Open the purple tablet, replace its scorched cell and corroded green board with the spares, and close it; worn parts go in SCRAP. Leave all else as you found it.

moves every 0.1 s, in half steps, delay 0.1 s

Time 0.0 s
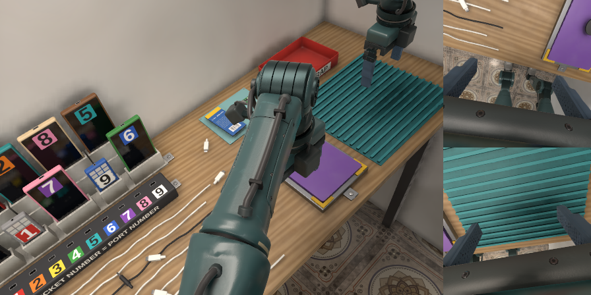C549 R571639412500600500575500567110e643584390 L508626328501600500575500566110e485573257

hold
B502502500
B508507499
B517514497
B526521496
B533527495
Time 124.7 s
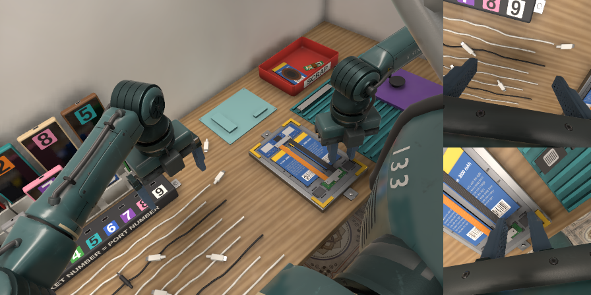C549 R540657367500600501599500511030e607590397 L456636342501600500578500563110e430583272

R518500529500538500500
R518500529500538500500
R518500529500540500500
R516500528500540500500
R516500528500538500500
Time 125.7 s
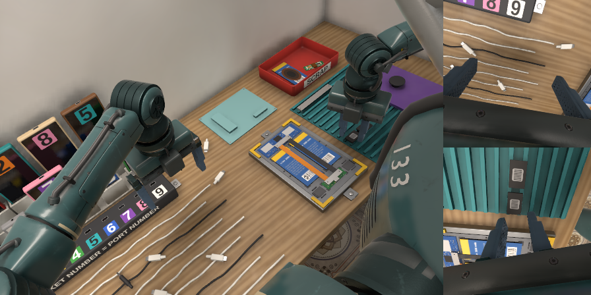C549 R550657381500600501582500443030e621586394 L456636342501600500578500563110e430583272

R512512519502538500500
R506512511500536500500
R503508505500524500500
hold
hold
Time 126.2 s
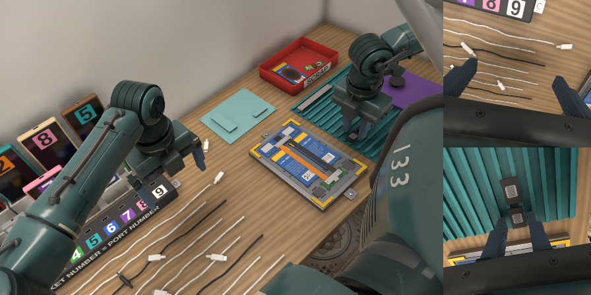C549 R552660385500600501563501423030e624587392 L456636342501600500578500563110e430583272

hold
R500506500498500500500
R500512500
R500512500
R500508500
hold
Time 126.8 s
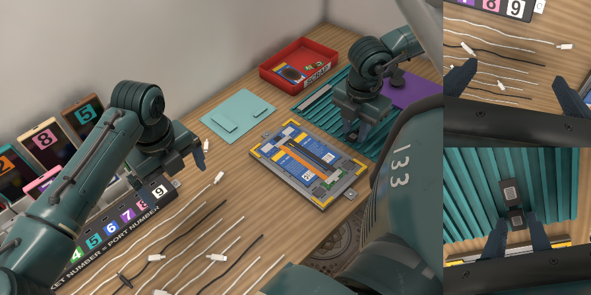C549 R552661385500600500563500423030e624587392 L456636342501600500578500563110e430583272

hold
R498500500500502500470
hold
R500500500
hold
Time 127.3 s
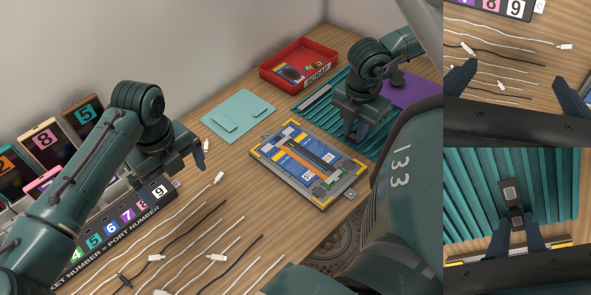C549 R552662384500600500563500422022e624588392 L456636342501600500578500563110e430583272

hold
hold
R500490500
R497480493
R488476471500498500500
R478478442
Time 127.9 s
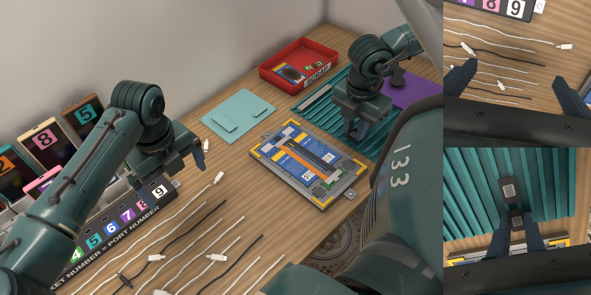C549 R552659383500600501563500422021e624587392 L456636342500600500578500563110e430583272

R466486419
R464496412
R471506426
R480512449500500500500e454520506
R491510474e475510503
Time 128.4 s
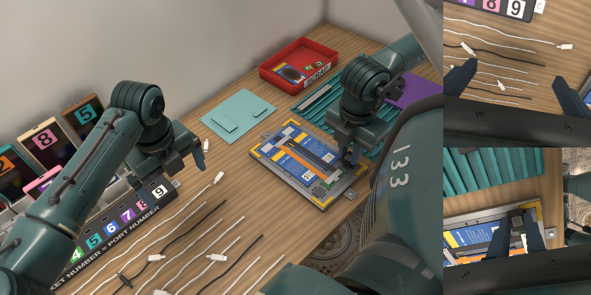C549 R543658364500600501563500423021e610593396 L456636342500600500578500563110e430583272

Re489500502
R500500500500500500500
hold
R500500502
R500504502
R500506502
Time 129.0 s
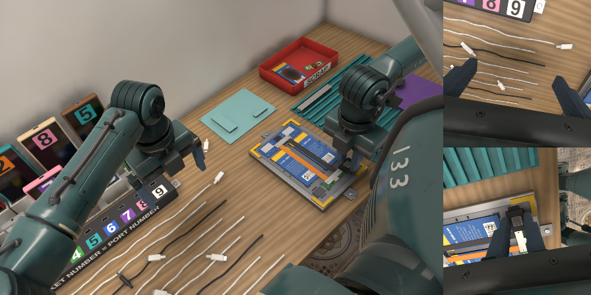C549 R543659362500600501563501423021e609593396 L456636342501600500578500563110e430583272

R500508502
R500506500
R500504500
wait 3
R500502498
hold
hold
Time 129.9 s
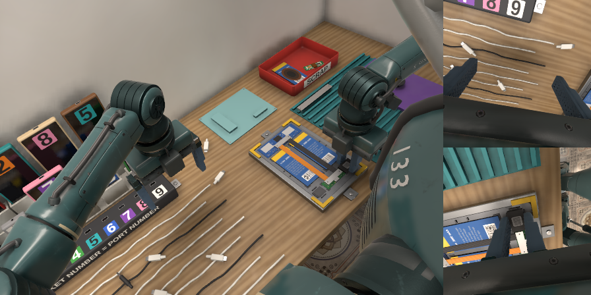C549 R543660363500600501563501423021e609594396 L456636342501600500578500563110e430583272

R500506500
R500512500
R500518500
R500524500
R502524500
R500522500
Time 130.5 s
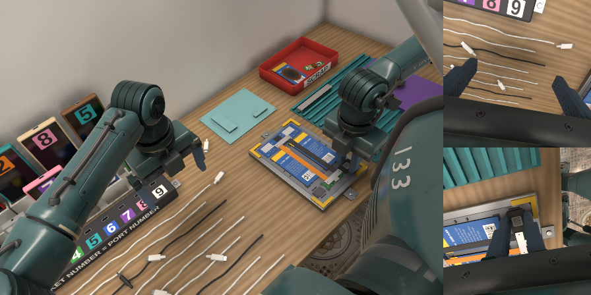C549 R543660363500600502563501423021e609594396 L456635341500600500578500563110e430583272

R500510500
R500500500
R500498500
hold
hold
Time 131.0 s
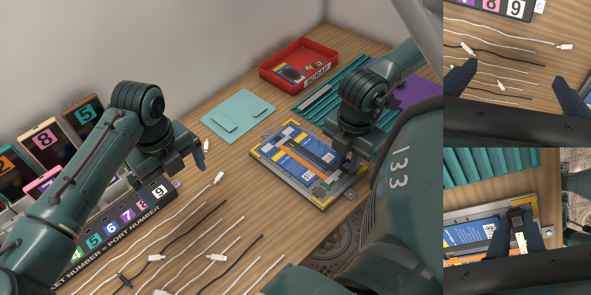C549 R543660363500600501563501423021e609594396 L456636342501600500578500563110e430583272

hold
R500498500500500500510
R500498500500500500509
hold
hold
R500498502
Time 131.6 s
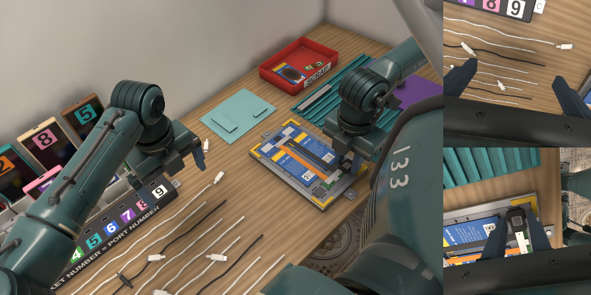C549 R543660363500600501563501423030e609594396 L456636342500600500578500563110e430583272

R502490502
R505484507
R516484528
R531490554
R543494575498500500500
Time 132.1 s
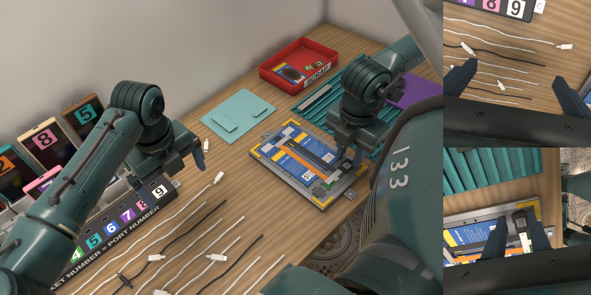C549 R546657368500600501563501423030e615590395 L456636342501600500578500563110e430583272

R548498582
R549502586
R548506582
R539512566
R526518542
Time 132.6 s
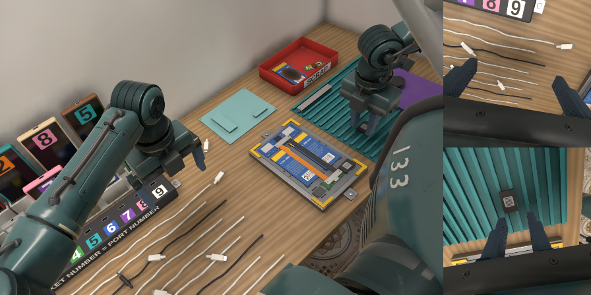C549 R558657387500600500563500423030e629585391 L456636342501600500578500563110e430583272

R512514521
hold
hold
hold
R500508498
R501514496502500500500
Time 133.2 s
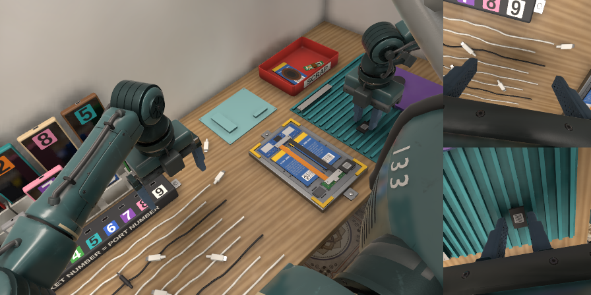C549 R560659391500600500563500423030e632584389 L456636342501600500578500563110e430583272

R502514498
R500510500
hold
hold
hold
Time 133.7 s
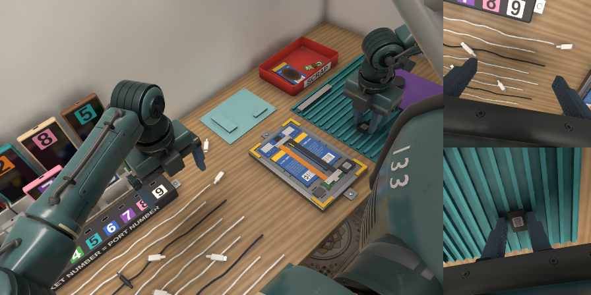C549 R560662391500600501564501423030e631585389 L456636342501600500578500563110e430583272

R500500500500500500470
hold
hold
hold
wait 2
R500490498
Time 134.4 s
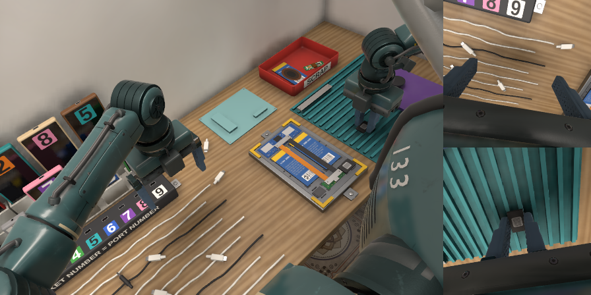C549 R560662391500600501564501423021e631585389 L456636342501600500578500563110e430583272

R497480495
R483474476
R465478456
R448486438e450514524
R440494426e431520528
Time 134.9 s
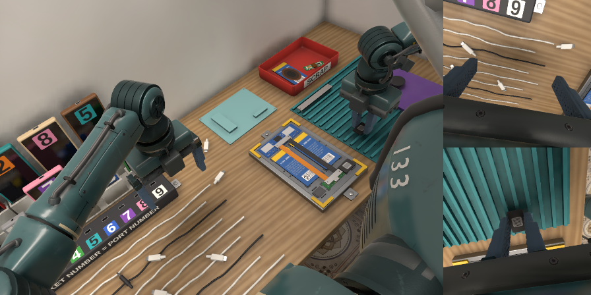C549 R555657385500600501563501423021e629585390 L456636342500600500578500563110e430583272

R439498421e421526526
R439500421e416530521
R439500421
R439500421
R439500421
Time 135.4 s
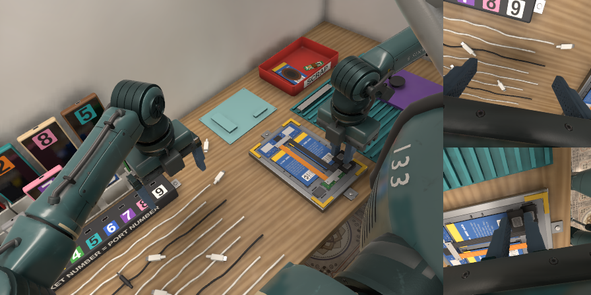C549 R539657365500600501563501423021e608592396 L456636342500600500578500563110e430583272

R440502426
R453506441
R470512461
R486510481
hold
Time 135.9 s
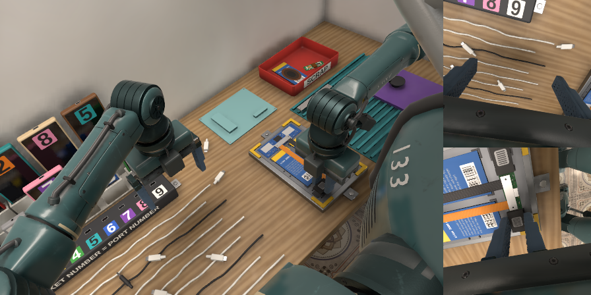C549 R527658350500600501563501423021e586600395 L456636342500600500578500563110e430583272

R500500500
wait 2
R500504502
R500506502
R500508500
R500506500
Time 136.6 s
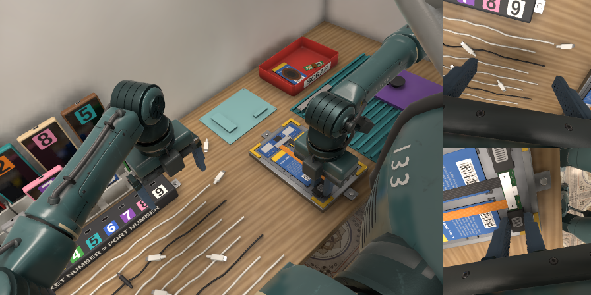C549 R527659350500600501563501423021e586601395 L456636342501600500578500563110e430583272

R500504500
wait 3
R502502498
hold
hold
R500506500
R500510500
R500518502
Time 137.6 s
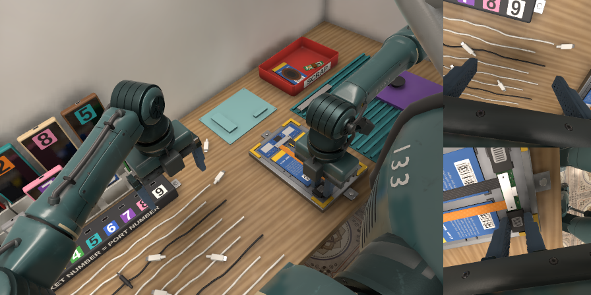C549 R527660349500600501563501423021e586601395 L456636342500600500578500563110e430583272

R500524500
R500524500
R500522500
R500510500
R500500500
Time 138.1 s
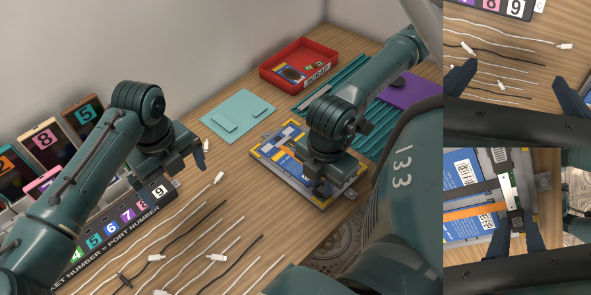C549 R527660349500600502564501423021e586601395 L456636342500600500578500563110e430583272

R500498500
hold
hold
hold
R500498500498500500510
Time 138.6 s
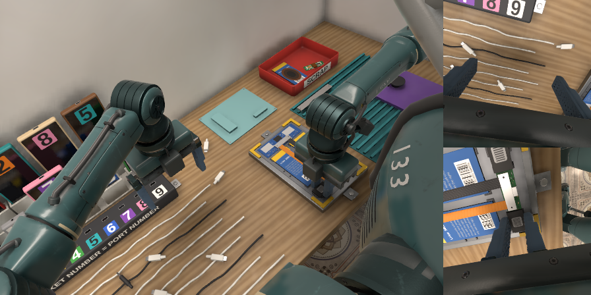C549 R527660349500600501563501423021e586601395 L456636342501600500578500563110e430583272

R500498500498500500509
R500498500500500500500
hold
R500498500
R500490502503500497500
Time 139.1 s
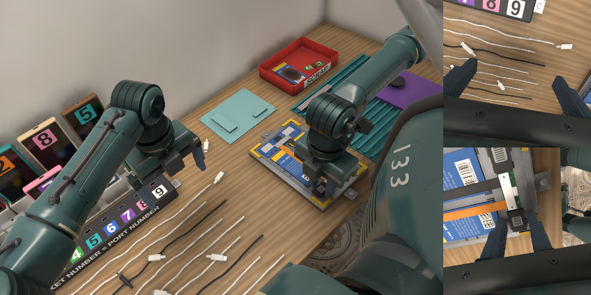C549 R527660349500600501563501423031e586601395 L456636342501600500578500563110e430583272

R502482511503500495500
R506482540506500493500
R509490572506500493500
R512496597506500493500
R514498605506500493500
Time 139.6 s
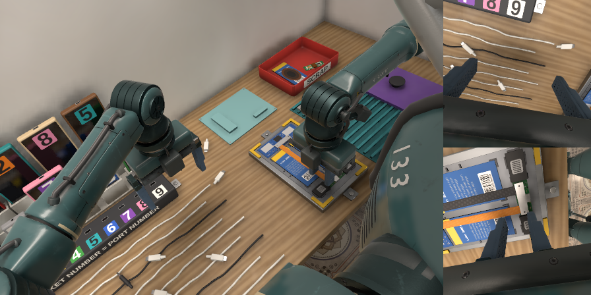C549 R528657357504600505564501423030e588597396 L456636342501600500578500563110e430583272

R515500610505500495500
R517500612505500495500
R517500612506500493500
R515500612508500493500
R515500612508500493500
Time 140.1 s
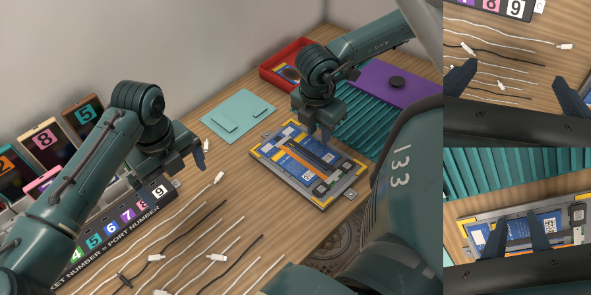C549 R532656386510599509564500423030e599591398 L456636342501600500578500563110e430583272

R514500614508500493500
R515500612506500493500
R515502610506500493500
R512508586507500495500
R508512557507498495500
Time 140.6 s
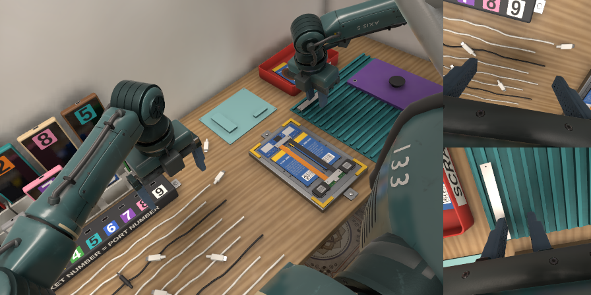C549 R536656415517598513563500423030e600588399 L456636342500600500578500563110e430583272

R504510528
R500504510502500498500
hold
hold
R500510498
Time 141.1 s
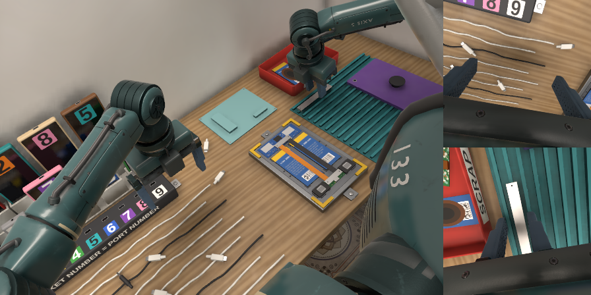C549 R537658423519597517564501423030e599588399 L456636342500600500578500563110e430583272

R501518496e500500500
R500516498
R500508500
hold
hold
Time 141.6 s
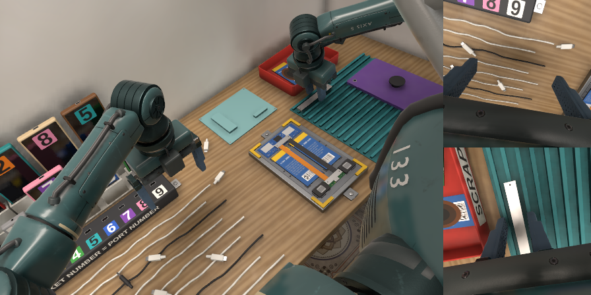C549 R537661422519597517564501423030e598588399 L456636342501600500578500563110e430583272

hold
R500500500500500500470
hold
hold
hold
hold
